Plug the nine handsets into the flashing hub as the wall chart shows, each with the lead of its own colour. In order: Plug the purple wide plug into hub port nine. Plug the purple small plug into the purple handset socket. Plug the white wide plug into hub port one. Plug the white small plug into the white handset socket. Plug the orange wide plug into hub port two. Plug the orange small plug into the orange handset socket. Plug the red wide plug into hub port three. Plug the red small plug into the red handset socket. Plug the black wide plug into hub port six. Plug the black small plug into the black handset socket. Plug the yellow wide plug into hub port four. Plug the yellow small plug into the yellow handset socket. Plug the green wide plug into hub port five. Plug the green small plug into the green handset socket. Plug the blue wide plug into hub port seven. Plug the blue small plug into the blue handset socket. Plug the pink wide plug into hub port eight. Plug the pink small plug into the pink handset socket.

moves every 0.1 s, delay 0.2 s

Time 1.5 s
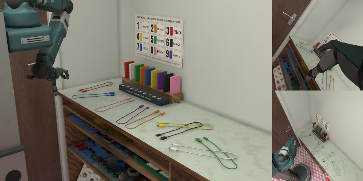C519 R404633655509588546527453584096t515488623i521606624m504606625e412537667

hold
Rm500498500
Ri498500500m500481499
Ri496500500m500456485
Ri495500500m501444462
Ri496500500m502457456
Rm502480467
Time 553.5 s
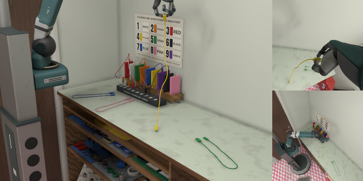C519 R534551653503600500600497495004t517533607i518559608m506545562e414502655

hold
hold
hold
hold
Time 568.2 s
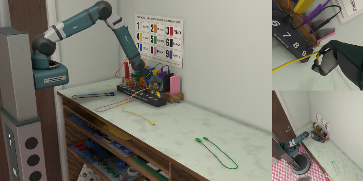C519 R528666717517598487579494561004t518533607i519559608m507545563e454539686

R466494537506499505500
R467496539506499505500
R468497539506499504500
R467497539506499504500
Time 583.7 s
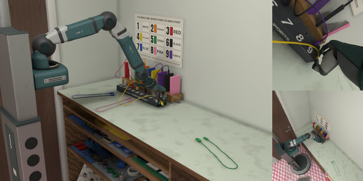C519 R537684716518597484579495562001t518535606i519558608m507545563e463558686

hold
hold
R501496498t502508497i501491495
R502489497
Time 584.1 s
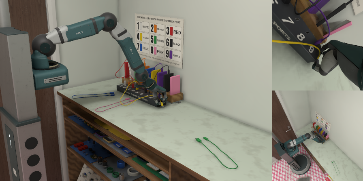C519 R537685716519597484579495561001t518535606i519558608m507545563e464559687

R501479497
R498471498t501509496
R490464500
R483458503501500501500
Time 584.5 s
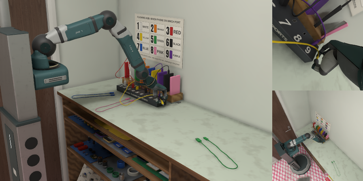C519 R537680715519597484579495561002t519534607i519558608m507545563e463555686

R477455508502501502500
R474456514504501503500
R475459524505501503500
R476463532506501504500
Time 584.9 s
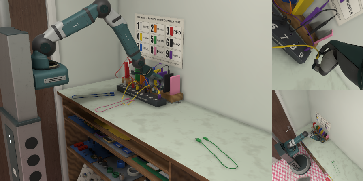C519 R531663716518597486579494561002t519535607i519558608m507545563e455539685

R477467538506501505500
R478469541506501506500
R483470543506501505500
R489473546506501505500
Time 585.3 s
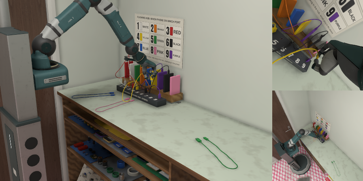C519 R519645731512599495580494559002t519535607i519558608m507545563e442525687

R501480549504500504500
R514486551503499503500
R522491550502499502500
R525494548502498501500
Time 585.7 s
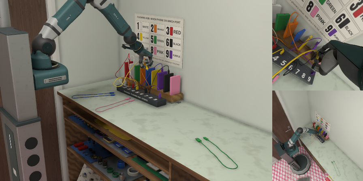C519 R516636748506600501581495558002t519535607i519558608m507545563e439524691

R526498543
R525503538501499500500
R521508528501500500500
R517511518
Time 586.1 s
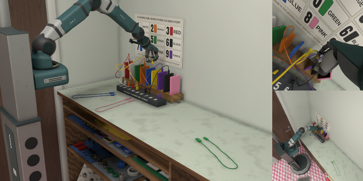C519 R526633768503600503580496560002t519535607i519558608m507545563e444536700

R510508508
hold
R500500500
hold
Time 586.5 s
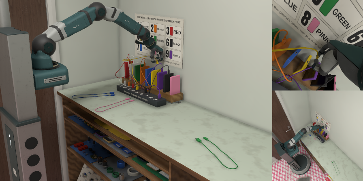C519 R533636777502600504580496560002t519535607i519558608m507545563e448548705

hold
hold
hold
hold
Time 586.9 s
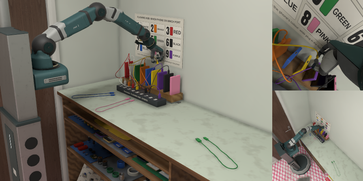C519 R533636777503600504580495560002t519535607i519558608m507545563e448547705

R497507504501500500500t501512494i502489493
R494513508501500501500t501513493i502488492
R493516509i501487492
R494515509501500501500
R496513506
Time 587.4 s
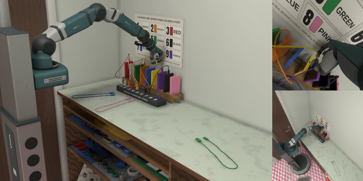C519 R532639779502600505580495560001t519535607i521557608m507545563e448549706

R497510504
R498508501
R500505499
R502503497
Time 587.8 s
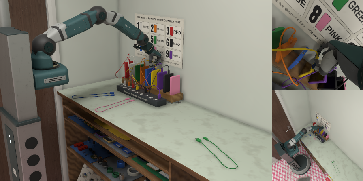C519 R530645781501600506580495560001t518535607i523557608m507545563e449553708

R503503496
R504502495
R504501495499500500500
R504501494t503513494i498487491
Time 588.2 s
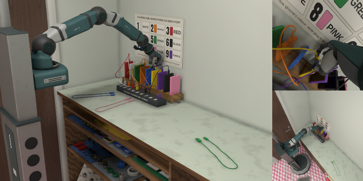C519 R530646781502600506580495560001t518535606i523557608m507545563e449553708

R503500495
R502500497500500499500t501513493i498488493
hold
R500500500500500500500
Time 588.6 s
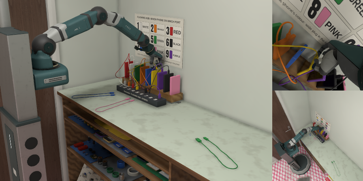C519 R532646778502600505580495560001t519535607i519557608m507545563e450553707

hold
R500499501
R497494505
R493491509501500501500t501512493i502489493
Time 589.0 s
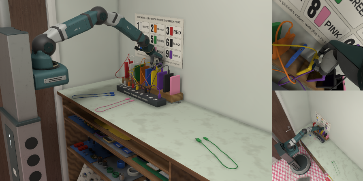C519 R532646778502600505580495560001t518535607i519558608m507545563e450553707

R489497513502500501500i501489494
R488505514502500501500t501511494
R492511510
R498512504i502490494
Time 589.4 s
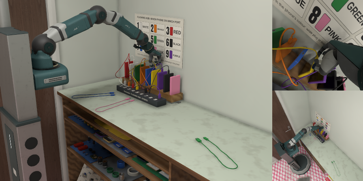C519 R529644782502600507580495560001t517535607i520558608m507545563e448552708

R502508498
R504503494499500500500
R504500493
R504499493
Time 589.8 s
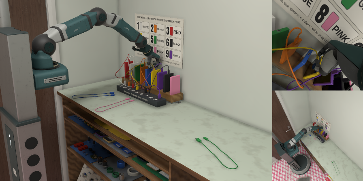C519 R528648784501600508580495560001t517535607i518558608m507545563e448555709

R505496494499500499500t501510494
R504494495
R502492497
R501490498
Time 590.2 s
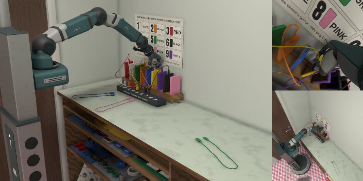C519 R530647781502600506580495560001t518535607i518558608m507545563e449554708

R502488498
R503488498
R501493499
hold
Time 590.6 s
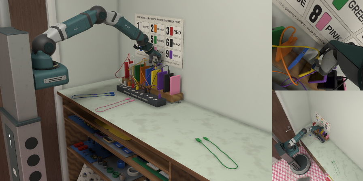C519 R530644781502600506580495560001t518535607i518558608m507545563e448552707

R500500500
hold
Rt501512494i502489494
R499504501t502514493i503487493
R498508503i503487492
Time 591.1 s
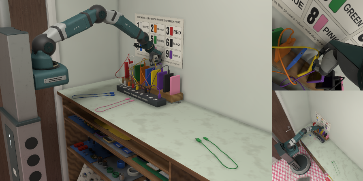C519 R531642780502600506580495560002t518535607i518558608m507545563e448551707

R499508503
R500506500t501514492
R501504498
R502503497
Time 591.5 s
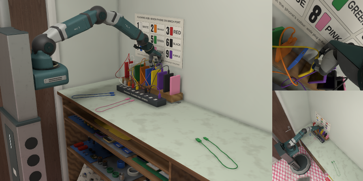C519 R530645781502600506580495560001t518535607i518558608m507545563e449552708

R503502496
R503502496
R503502495499500500500
R504502495
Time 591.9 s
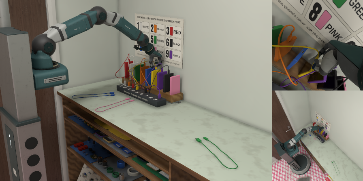C519 R531645780502600506580495560001t518535607i518558608m507545563e449553707

R503502496
hold
hold
hold
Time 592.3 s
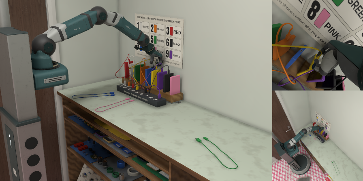C519 R532645779502600505580495560001t518535607i518558608m507545563e449553707

hold
hold
R501503498499499499500t501516491i503485491
R502503497498497499500t501517490i503484490
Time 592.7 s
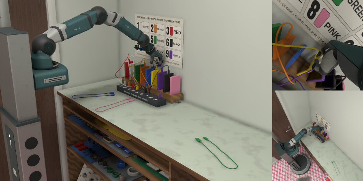C519 R532645779502600505580495560001t518535607i519558608m507545563e449553707

R502503497498498499500
hold
R501504498t502517490
R501505498
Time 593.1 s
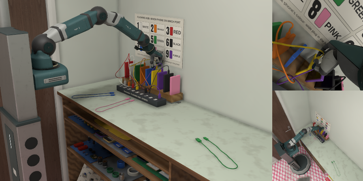C519 R532645778504600504578495562001t518535607i519558608m507545563e450553707

R501506498
R501507499
hold
R500507499
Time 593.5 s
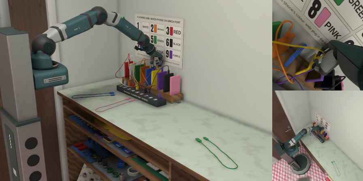C519 R533645778504600504578495562001t519535606i519558608m507545563e450553707

R500508499
hold
hold
hold
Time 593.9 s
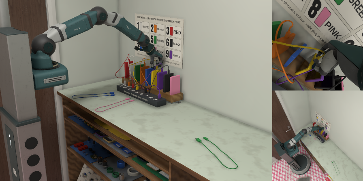C519 R532646778504600504578494562001t519535606i519558608m507545563e450553707

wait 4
R500508499
hold
R500509500
hold
hold
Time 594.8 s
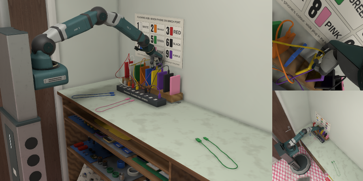C519 R532646778504600504578494562001t519535606i519558608m507545563e450553707

R500510499
hold
R501510499
hold
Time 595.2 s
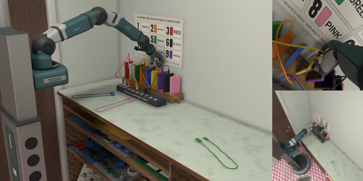C519 R532646778504600504578494562002t518535606i519558608m507545563e450553707

R500509499
R500509500
hold
hold
